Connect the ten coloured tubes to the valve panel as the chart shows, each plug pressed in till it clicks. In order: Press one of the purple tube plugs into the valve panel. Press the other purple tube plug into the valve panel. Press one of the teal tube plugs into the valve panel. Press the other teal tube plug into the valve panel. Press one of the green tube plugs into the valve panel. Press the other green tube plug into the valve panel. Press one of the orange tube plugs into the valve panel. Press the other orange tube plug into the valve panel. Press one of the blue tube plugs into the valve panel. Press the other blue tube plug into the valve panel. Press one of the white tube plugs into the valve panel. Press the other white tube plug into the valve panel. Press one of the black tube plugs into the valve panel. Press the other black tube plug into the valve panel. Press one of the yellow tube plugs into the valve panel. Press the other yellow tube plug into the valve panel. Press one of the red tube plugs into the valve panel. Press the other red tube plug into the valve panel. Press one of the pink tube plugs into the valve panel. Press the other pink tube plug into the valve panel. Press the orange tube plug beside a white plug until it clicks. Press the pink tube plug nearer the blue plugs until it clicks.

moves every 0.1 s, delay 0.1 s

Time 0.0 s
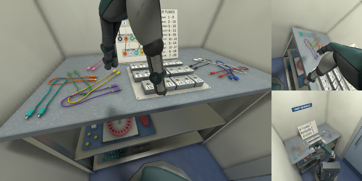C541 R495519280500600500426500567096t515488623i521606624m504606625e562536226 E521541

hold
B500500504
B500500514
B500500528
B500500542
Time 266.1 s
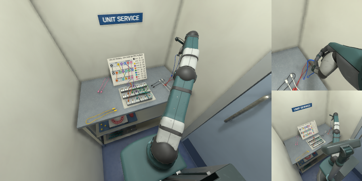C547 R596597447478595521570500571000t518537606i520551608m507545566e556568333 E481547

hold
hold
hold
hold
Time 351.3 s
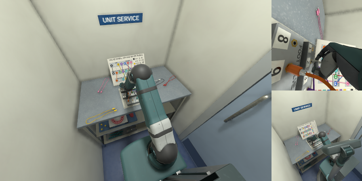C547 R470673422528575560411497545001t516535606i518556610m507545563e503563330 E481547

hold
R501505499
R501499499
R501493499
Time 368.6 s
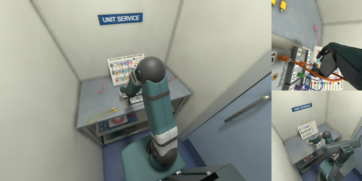C547 R475656394525574562409496541012t517528607i517566608m506544575e510544309 E481547

R516446512499504500500
R531459524499508500500
R544478534498512500500
R551492539498513500500
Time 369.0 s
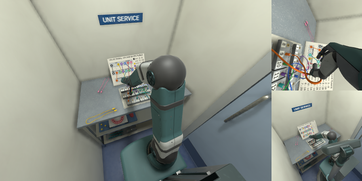C547 R483636400529575559412497548012t518528607i517566608m506544575e518537296 E481547

R554499540499513500500
R556500541499513500500
R556500541499513501500
R556500541499512501500
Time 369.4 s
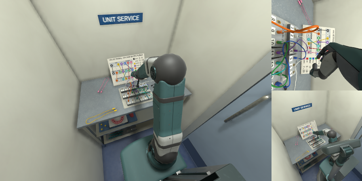C547 R505635416539577551423498563012t518528607i517566608m506544575e521539303 E481547

R556501540499512500500
R556501540499511500500
R557501541499511500500
R557500541499510501500
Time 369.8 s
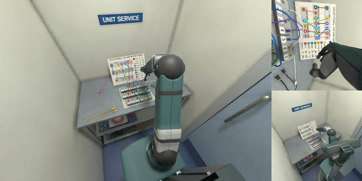C547 R527635432546578542434499575012t518528607i517566608m506544575e526545314 E481547

R556500540499510501500
R555501540499509501500
R555501540500509500500
R555503540500508500500
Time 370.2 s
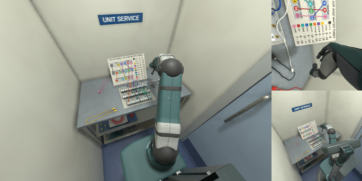C547 R550635449550580533445500584012t518528607i517566608m506544575e533555327 E481547

R551514537500507501500
R544528531499506501500
R527547520500504500500
R512560509
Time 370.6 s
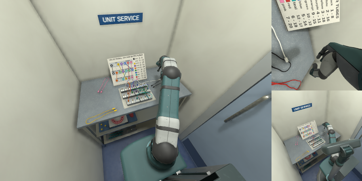C547 R569642462552582526454501589012t518528607i517566608m506544575e541572339 E481547

R503566502
R500563500
R499551500
R499535500
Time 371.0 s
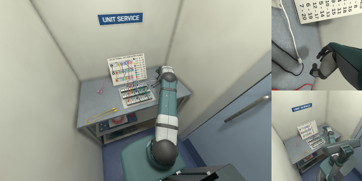C547 R571668464552581526455500589012t518528607i517566608m506544575e544585346 E481547

R499517500
hold
hold
hold
R501510500
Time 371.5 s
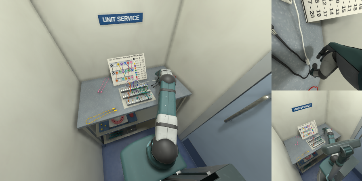C547 R570675464552581527454500589012t518528607i517566608m506544575e544591348 E481547

R502520500
R501524500
R500520500
R500511500
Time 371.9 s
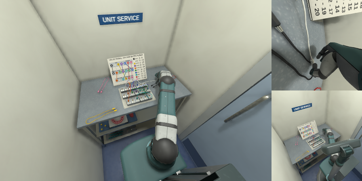C547 R571681464552581526455500589012t518528607i517566608m506544575e544595349 E481547

hold
hold
Rt500505500i500495500
hold
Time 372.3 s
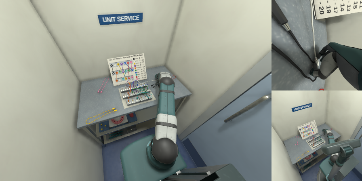C547 R571684464552581527455500589012t518528607i518566608m506544575e545597350 E481547

Ri501495500
Ri501494500
Ri501495500
Rt500501500i500495500
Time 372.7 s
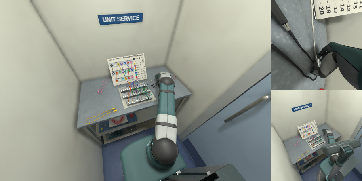C547 R571684464552581527455500589004t518533607i518561608m506544574e545597350 E481547

Rt500498499i500499499
Rt500501498i500498498m500500499
Rt501504497i501496497m500500497
Rt501504498i501497498
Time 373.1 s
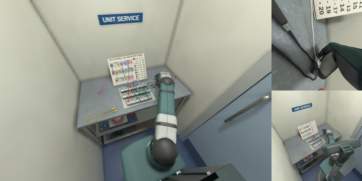C547 R571684464552581527455500589004t517532606i518558608m506544574e545597350 E481547

Rt500502500i500498500m500500497
Rm500500497
Ri500497499m500500497
Rt500502499m500500497
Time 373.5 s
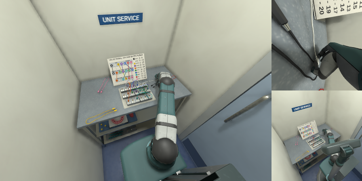C547 R571684464552581527455500589002t518534606i518557608m506544571e545597350 E481547

hold
Ri500496499m500500498
Rt500500499i500499499m501500500
Rt500497501i500505500m500499503
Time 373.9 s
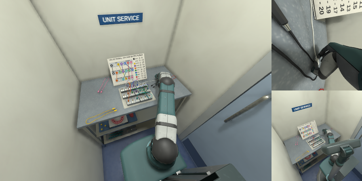C547 R571684464552581527455500589002t518534606i518557608m506544568e545597350 E481547

Rt500495501i499508500m500500506
Rt500494501i499508500
Rt500496500m500501504
Rm500500502
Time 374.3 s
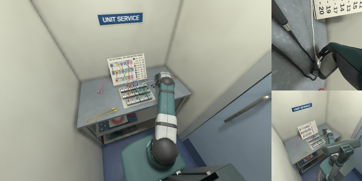C547 R571684464552581527455500589009t518529607i518564608m506543572e545597350 E481547

hold
Rt500501500
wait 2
R500488500t500499500
R500476500i500501500
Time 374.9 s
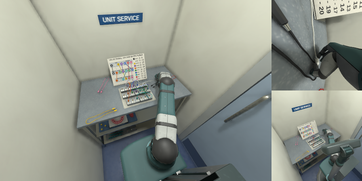C547 R571684464552581527455500589012t518528607i517566608m506543574e545597350 E481547

R500471500
R500477500
R500487500
R500495500
